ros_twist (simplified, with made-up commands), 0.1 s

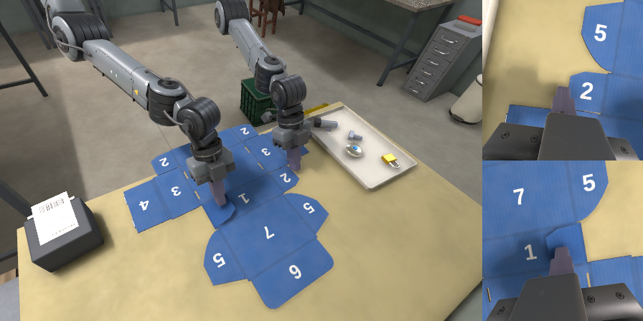R 682 -70 31, 39 -1 -92, 0 -100 1, 0. L 683 169 16, 42 0 -91, 0 -100 0, 0. Base. Camera 974 -210 555, -54 36 -76, 52 86 4

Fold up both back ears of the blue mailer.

right_twist: {linear: {x: -0.002, y: -0.003, z: -0.029}, angular: {x: 0.00, y: 0.00, z: 0.00}}
right_gripper: {position: 0.000}
left_twist: {linear: {x: -0.004, y: -0.010, z: 0.000}, angular: {x: 0.00, y: 0.00, z: 0.00}}
left_gripper: {position: 0.000}
cmd_vel: {linear: {x: 0.000, y: 0.000}, angular: {z: 0.00}}
